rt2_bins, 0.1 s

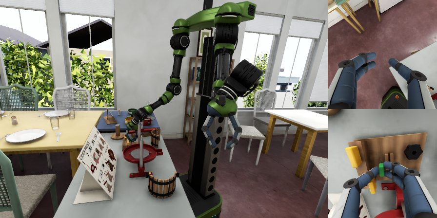R 479 -232 782, 5 -1 -100, -95 32 -5, 6, tips 0 -13 145, 12 10 146, -12 10 146. L 512 631 1163, 32 41 -85, 58 -80 -16, 28, tips 0 23 145, 12 -22 146, -12 -22 146. Base. Camera 900 920 1386, -51 -82 -27, -86 51 5

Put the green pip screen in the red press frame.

0 128 128 131 128 128 128 255 128 128 128 128 128 128 128 128 128 128 128 128 128 128 128 198 128 128 128 128 128 128 128 128 128 128 128 128
